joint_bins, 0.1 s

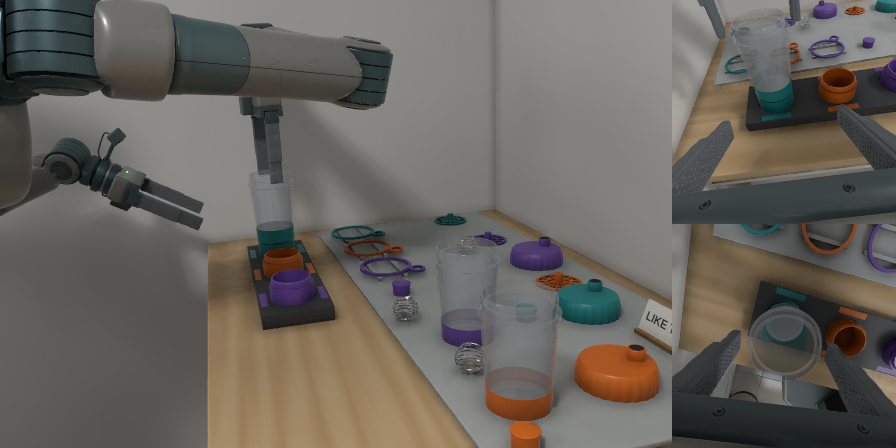R joints 78 40 -72 99 -98 101 110, 624 -230 195, 0 0 -100, -79 -61 0, 104. L joints 39 26 -65 124 29 -55 23, 528 -104 132, 43 -75 -50, -87 -50 0, 128. Torso joints 794. Base. Camera -547 -785 427, 91 32 -26, 32 -95 -7

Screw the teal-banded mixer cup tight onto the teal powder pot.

129 128 127 128 129 127 87 208 128 128 128 128 128 128 128 255 128 128 128 128
